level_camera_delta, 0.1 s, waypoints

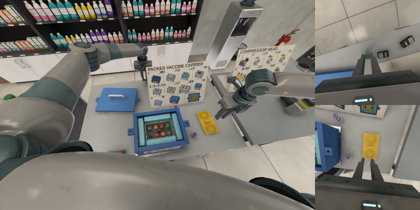R 340 518 250, 0 100 0, 99 0 15, 23. L -106 639 657, 0 100 0, 100 0 -1, 21. Base. Camera 696, 0 85 53, 100 0 0

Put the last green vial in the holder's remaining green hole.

R500499499 L500443500500500500490 B500500500
